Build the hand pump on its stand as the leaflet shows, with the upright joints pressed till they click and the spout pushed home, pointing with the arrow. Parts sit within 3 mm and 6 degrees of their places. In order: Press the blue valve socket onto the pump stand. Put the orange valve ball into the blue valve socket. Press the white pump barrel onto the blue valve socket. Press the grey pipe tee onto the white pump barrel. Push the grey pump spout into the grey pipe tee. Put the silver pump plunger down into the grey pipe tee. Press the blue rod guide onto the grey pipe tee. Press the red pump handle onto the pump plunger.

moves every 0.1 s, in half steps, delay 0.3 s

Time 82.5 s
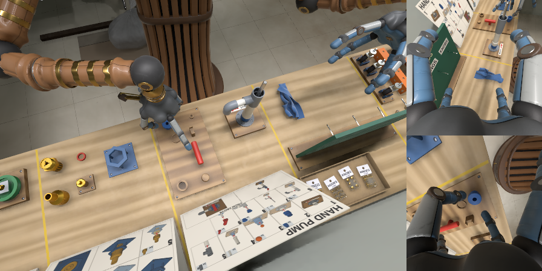C571 R469682327500600500577500564058t500461679i646500657m500539679r354500657e366620343 L620634353438559448422447534195t500610679i610500679m500390679r390500679e612655454

R500536503t500497502i502500499m500505502r499500499
R497524503t500502500i498500502m500496499r500500499
R498512501t500495502i502500498m500507503r497500497
R498504501t500497501i501500499m500505502
hold
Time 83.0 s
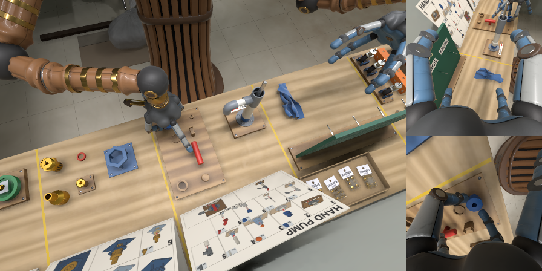C571 R470692328500600501577500564045t500467677i645500658m500531676r356500660e367623345 L620634352438559448422447534195t500610679i610500679m500390679r390500679e612655454

hold
Rt500502500m500498500
Rt500504500m500496500
Rt500504500
Rt500504500m500496500
Rt500504500m500496500
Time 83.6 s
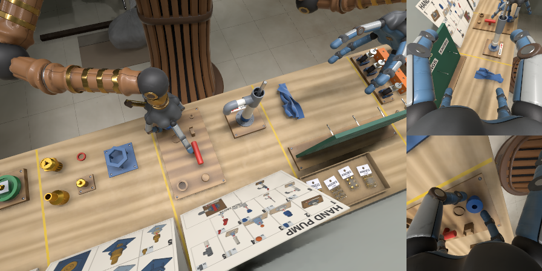C571 R470693328500600500577500564053t500464679i646500657m500536679r354500657e367624345 L620634353438559448422447534195t500610679i610500679m500390679r390500679e612655454

Rt500504500m500496500
Rt500504500m500495500
Rt500504500m500495500
Rt500504498i499500501m500493497r501500501
Rt500515492i495500504m500477487r506500505
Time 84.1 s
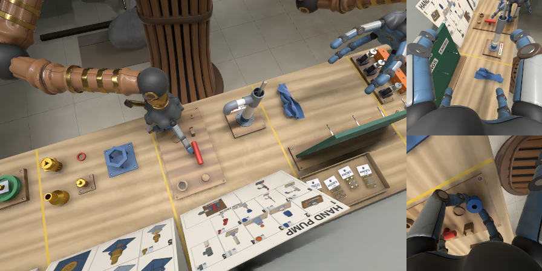C571 R470693328500600500577500564040t500470679i646500657m500530679r354500657e367624345 L620634353438559448422447534195t500610679i610500679m500390679r390500679e612655454

Rt500526484i493500506m500463475r507500506
Rt500529482i492500506m500460472r508500506
Ri492500506r508500506
Ri492500506r508500506
Ri492500505r508500505
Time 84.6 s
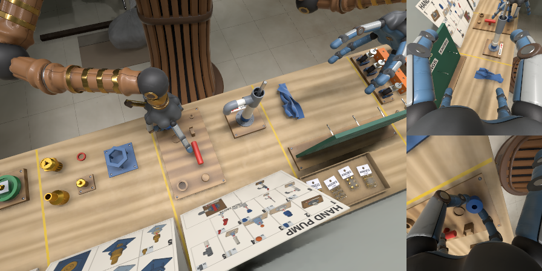C571 R470693328500600500577500564034t500473678i641500662m500527677r359500662e367624345 L620634352438559448422447534195t500610679i610500679m500390679r390500679e612655454

Ri492500505r508500505
R498496501i492500505r508500505
R498484501i492500505r508500505
R503468503i491500505m498461474r509500505
R519452505i492500504r508500504
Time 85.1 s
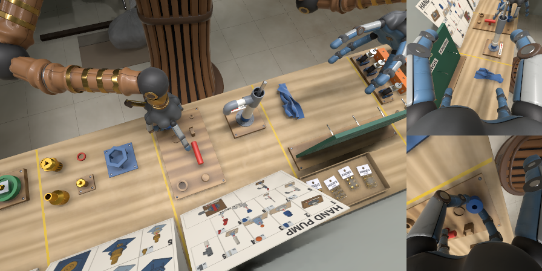C571 R470693328500600500577500564034t500473678i630500669m501527677r370500669e367624345 L620634353438559448422447534195t500610679i610500679m500390679r390500679e612655454

R536438506
R553430508500502500500i495500502r504500502
R563426510e564458455
R569426511e569424446
R570424510e570424450
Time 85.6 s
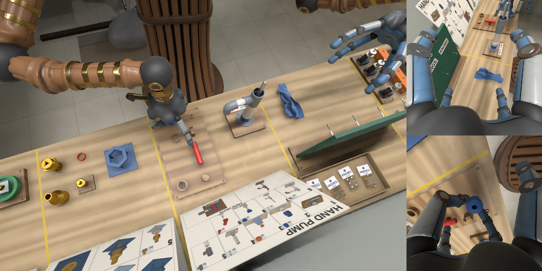C571 R476681328500600500577500564034t500473678i618500676m499527678r382500676e371621341 L620634353438559448422447534195t500610679i610500679m500390679r390500679e612655454

R570426510499502498500e576446463
R571428511e576436466
R571428511e577420468
R571428511500502500500e578430475
R573430510
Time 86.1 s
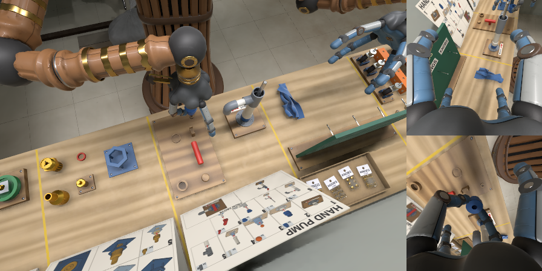C571 R494663330500600500578501563034t500473678i615500677m499527678r384500677e390605329 L620634352438559448422447534195t500610679i610500679m500390679r390500679e612655454

R574430512
R574430512500502497500m501461474e580452494
R574432512e574420496
R574430512e578422501
R574430512e582444508
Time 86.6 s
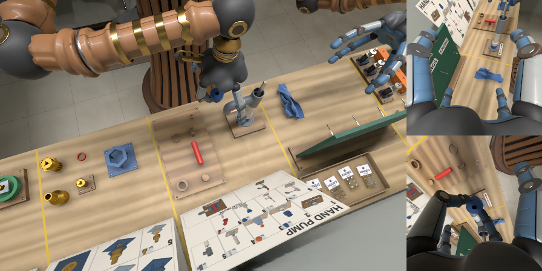C571 R517642333499600500579501562034t500473678i615500677m499527678r384500677e412588323 L621634352438559448422447534195t500610679i610500679m500390679r390500679e612656454

R574434512499502498500
R574440512
R570446510499502498500
R559460509e564476518
R540478508m498461474e545482514
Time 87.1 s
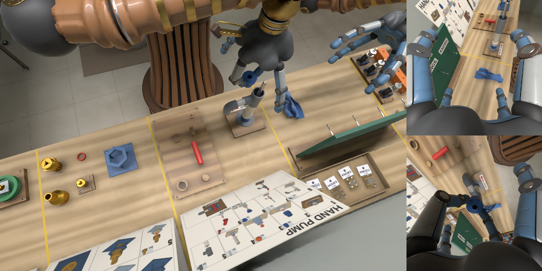C571 R538624336500600500580501560034t500473678i615500677m501527678r384500677e434571324 L620634353438559448422447534195t500610679i610500679m500390679r390500679e612656454

R524494507
R508502504
R501498502
hold
hold
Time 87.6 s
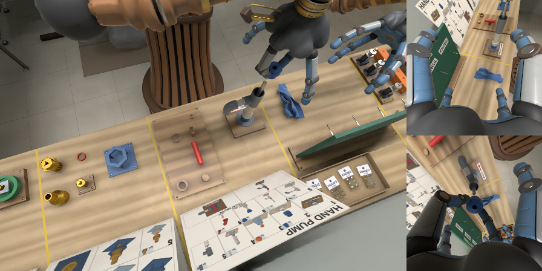C571 R551617338499600499580501560034t500473678i615500677m500527678r384500677e448565328 L620634353438559448422447534195t500610679i610500679m500390679r390500679e612656454

R494506502500500500500
R491512502501500502500
R488518502
R488522502
R490524503
R495520504
